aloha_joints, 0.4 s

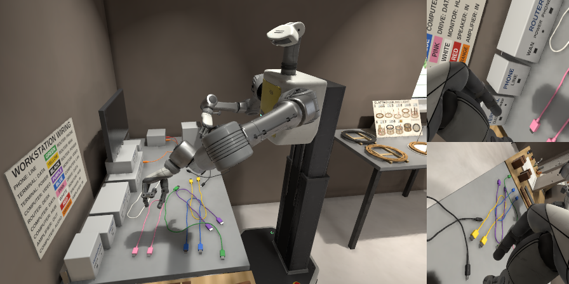R joints -14 54 9 119 -90 73 89, 389 -328 184, 42 4 -90, -9 100 0, 12, tips 15 31 134, 16 71 135, 7 46 80, -11 43 71. L joints 76 55 -108 118 21 -75 78, 632 235 170, 14 50 -86, -96 28 0, 19, tips 15 -26 134, 16 -75 135, 7 -47 80, -11 -43 71. Torso joints 791. Base. Camera 518 996 776, -13 -90 -42, -99 14 1
[1.318, 0.960, -1.878, 2.054, 0.367, -1.314, 1.370, 0.18, 0.015, -0.026, 0.134, 0.016, -0.075, 0.135, 0.007, -0.047, 0.080, -0.011, -0.043, 0.071, -0.248, 0.935, 0.153, 2.083, -1.569, 1.267, 1.549, 0.12, 0.015, 0.031, 0.134, 0.016, 0.071, 0.135, 0.007, 0.046, 0.080, -0.011, 0.043, 0.071, 0.791, 0.000, 0.000, 0.000]

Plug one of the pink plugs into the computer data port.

[1.248, 0.884, -1.893, 1.762, 0.361, -1.188, 1.383, 0.19, 0.014, -0.026, 0.134, 0.016, -0.075, 0.135, 0.007, -0.047, 0.080, -0.011, -0.043, 0.071, -0.248, 0.937, 0.155, 2.086, -1.567, 1.269, 1.552, 0.12, 0.015, 0.030, 0.134, 0.017, 0.071, 0.135, 0.007, 0.047, 0.079, -0.011, 0.043, 0.071, 0.789, 0.000, 0.000, 0.000]
